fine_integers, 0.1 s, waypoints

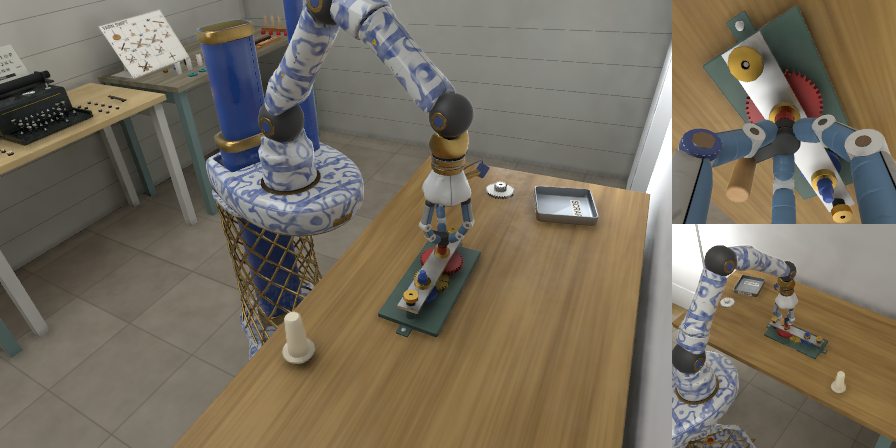R 523 74 935, 0 -1 -100, 80 -60 0, 17, tips 0 -15 145, 15 8 146, -15 9 146. Base. Camera 1027 -524 1504, -68 46 -57, 60 79 -8
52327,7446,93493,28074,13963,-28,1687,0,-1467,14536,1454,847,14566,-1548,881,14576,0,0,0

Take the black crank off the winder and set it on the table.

52372,7466,94551,28195,13762,-73,216,0,747,13170,-1429,-805,12376,1368,-840,12379,72,-56,0
